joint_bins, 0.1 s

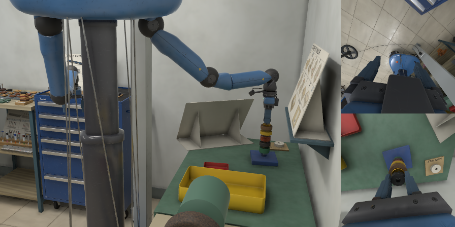R joints 86 43 53 0 -96 24, 122 -809 1044, 0 0 -100, 94 -33 0, 36. L joints -2 15 93 0 -108 2, 523 199 1006, 0 0 -100, 0 -100 0, 94. Torso joints 845. Base. Camera -1531 -89 1568, 95 -13 -28, -13 -99 2

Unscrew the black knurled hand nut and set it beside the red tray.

128 128 128 128 128 83 76 128 128 128 128 128 128 255 128 128 128 128
